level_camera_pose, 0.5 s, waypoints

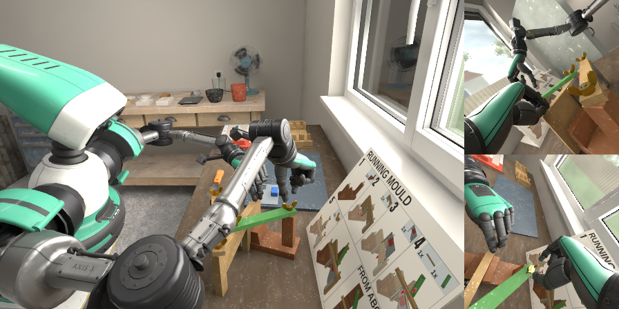R 121 383 621, 2 100 0, 65 -2 76, 14, tips 15 26 124, 15 67 126, 6 44 74, -10 40 66, -22 39 59. L 41 438 703, 33 75 -57, -30 65 69, 0, tips 17 -53 120, 26 -56 127, 7 -52 126, -10 -41 63, -21 -40 56. Base. Camera 1413, -2 40 92, 100 6 0
R530596405502600500565498576014t500500500i500500500m500500500r500500500l500500500 L510609426533575443470565569000t500500500i500500500m500500500r500500500l500500500 B500500500

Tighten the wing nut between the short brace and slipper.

R531598405501600501561499579012t500502500i500498500 L510612425532576444469564570000t498505502i497507497m500506498l501500499
